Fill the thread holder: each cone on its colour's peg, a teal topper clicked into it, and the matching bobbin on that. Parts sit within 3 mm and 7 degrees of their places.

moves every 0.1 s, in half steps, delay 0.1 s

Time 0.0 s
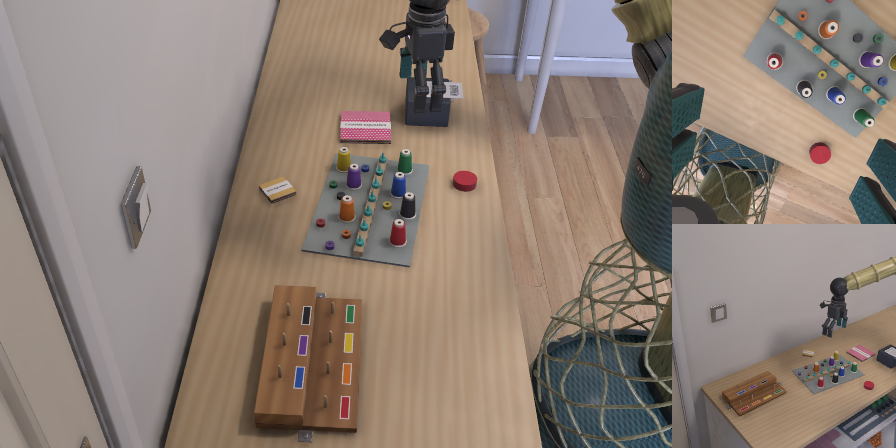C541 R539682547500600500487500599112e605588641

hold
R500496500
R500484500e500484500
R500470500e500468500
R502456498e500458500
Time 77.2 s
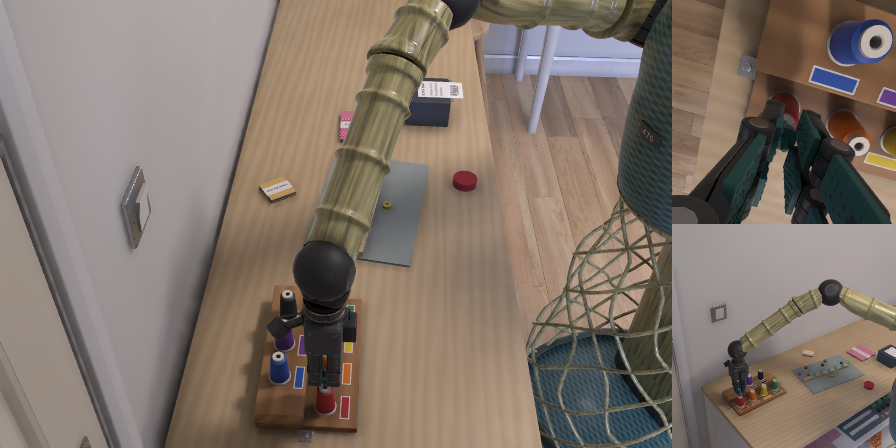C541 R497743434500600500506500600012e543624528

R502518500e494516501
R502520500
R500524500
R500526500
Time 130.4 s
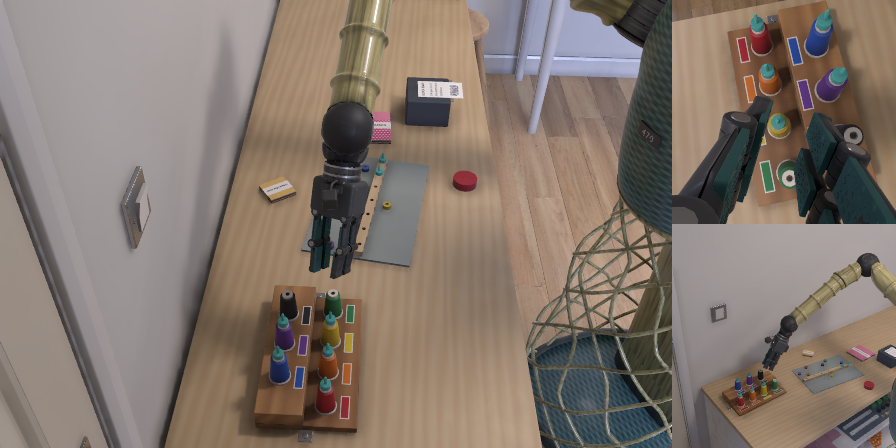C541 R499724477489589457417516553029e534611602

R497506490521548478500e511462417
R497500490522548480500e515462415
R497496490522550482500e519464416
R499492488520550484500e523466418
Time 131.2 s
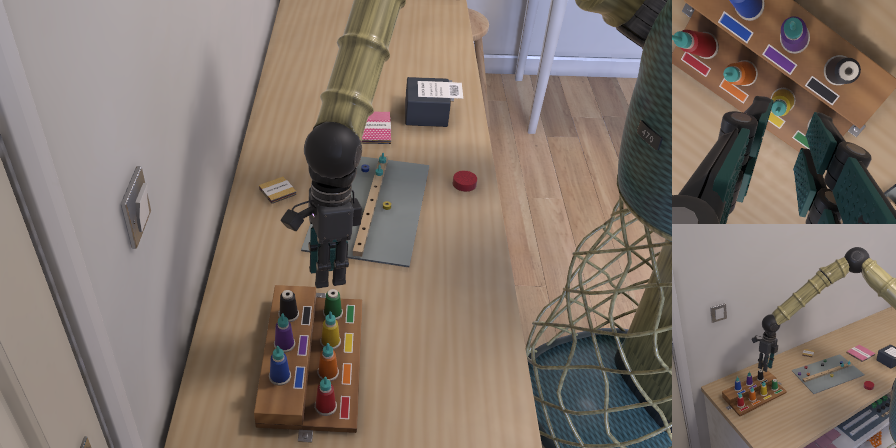C541 R498723473497599490478509597029e542596568

R505486489511530495500
R503488490508524497500
R503490492506516499500
R501494494504510498500
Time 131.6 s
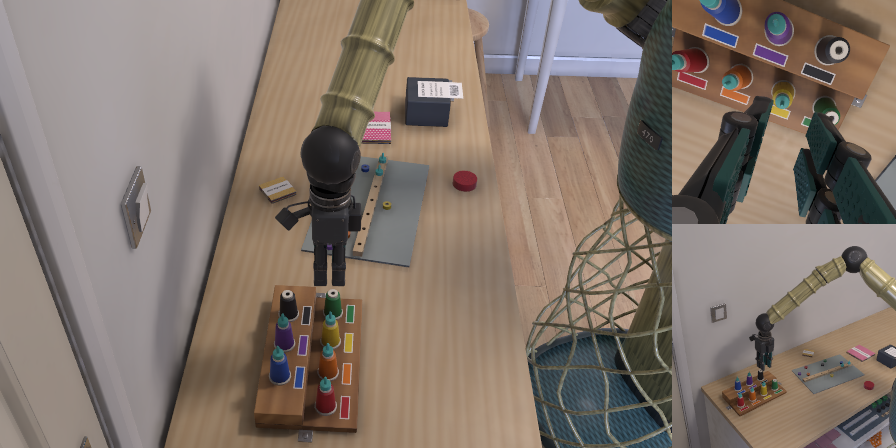C541 R498720470500600498502502600029e546593558

R502498498
hold
hold
hold
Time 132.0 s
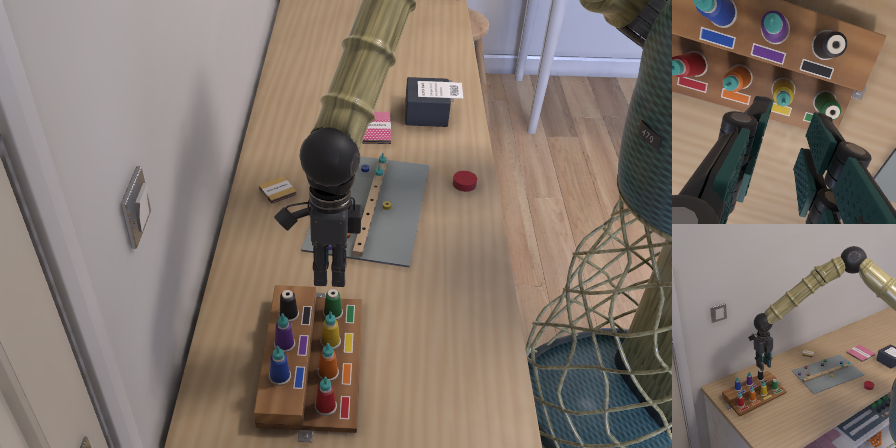C541 R499719469500600500506500600029e547592556

R500522498
R500546498
R500568498
R500576498
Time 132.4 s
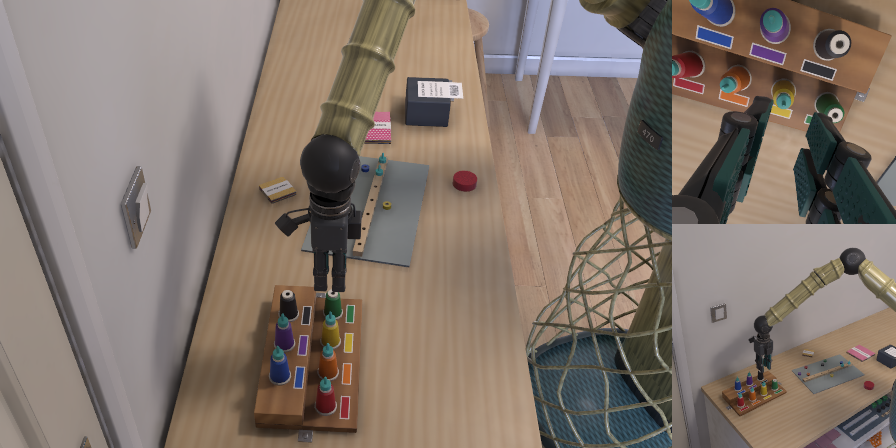C541 R499724469500600500506500600029e546595555

R502570498
R500550498500500502500e490528485
R502526500
R502508500
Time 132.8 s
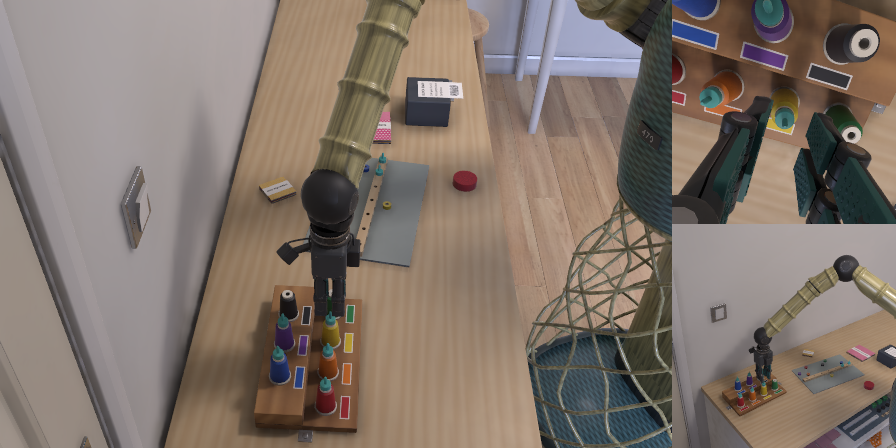C541 R499739469500600500506500600029e543603550

hold
hold
R500512500
R500526502
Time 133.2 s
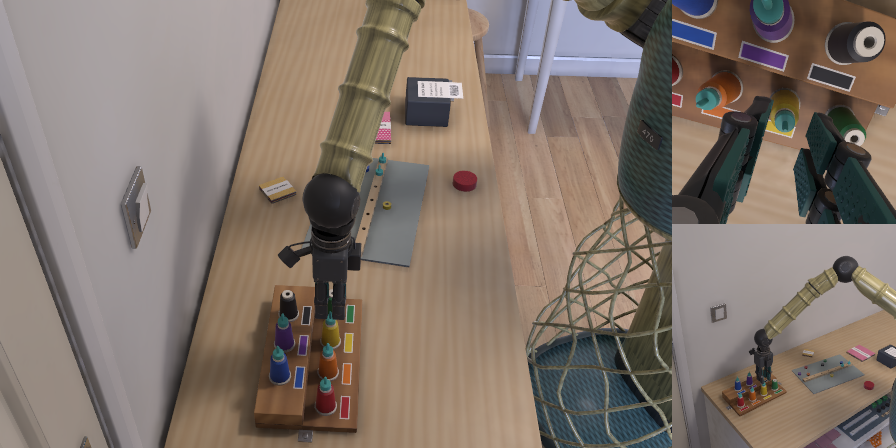C541 R499739469500600500506500600029e543603550

R500532502
R498528500
R500520500
R502512500
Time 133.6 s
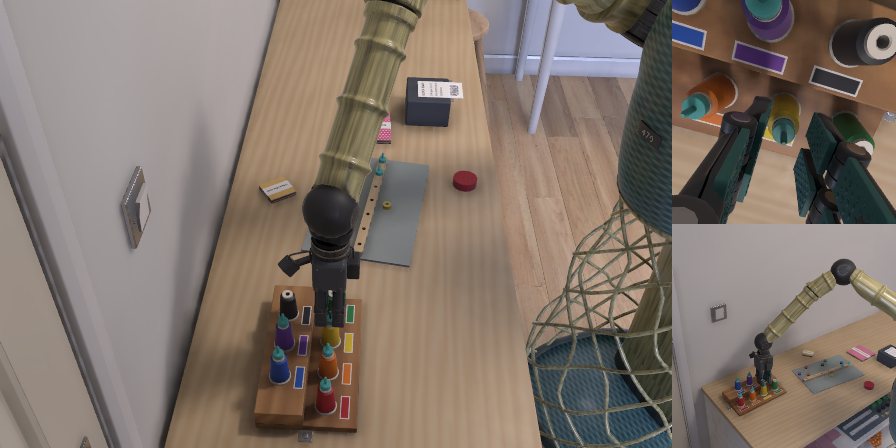C541 R499746469500600500506500600029e541607547

R502506500
hold
R500500500500500500471
hold
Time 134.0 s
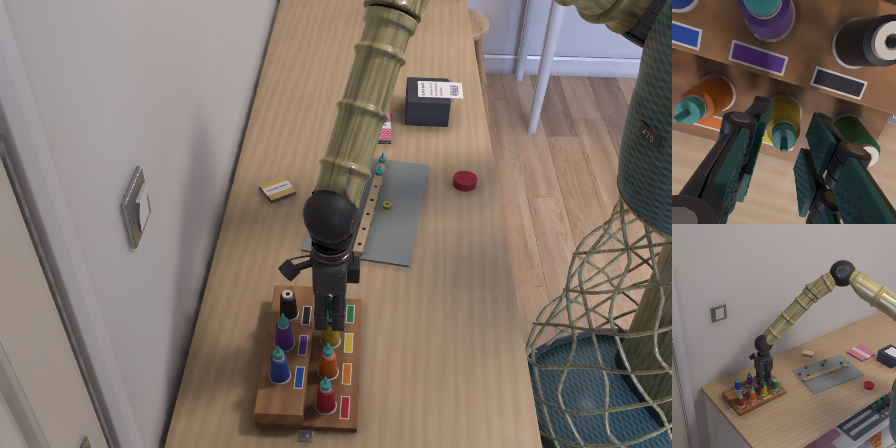C541 R499747469500600500506500600029e541607547

hold
hold
hold
hold
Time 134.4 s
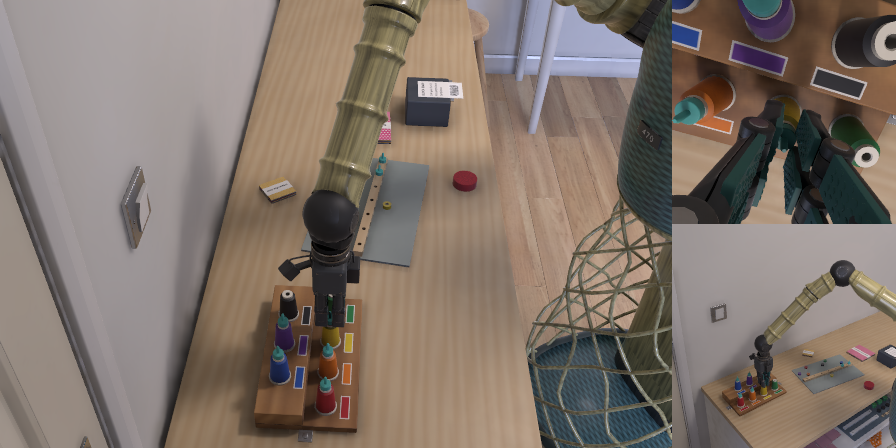C541 R499747469500600500506500600013e541607547

R500504500
R500510500
R500520500
R500528500e492520497
R500530500
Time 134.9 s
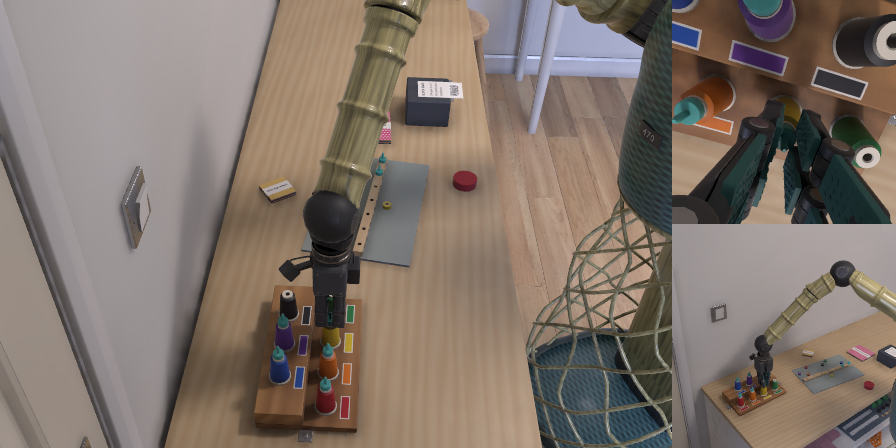C541 R499748469499600500506500600012e541608547

R500528500
R500518500
R500506500
R500496500
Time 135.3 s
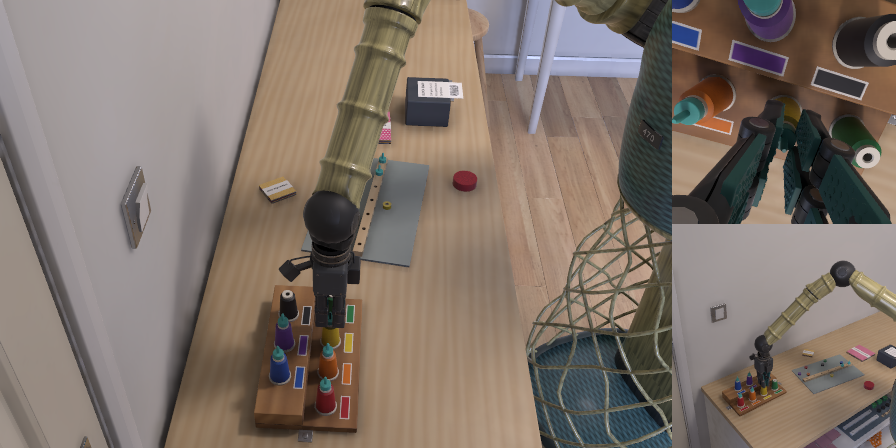C541 R499748469500600500506500600012e541608547

R500490500
hold
hold
hold
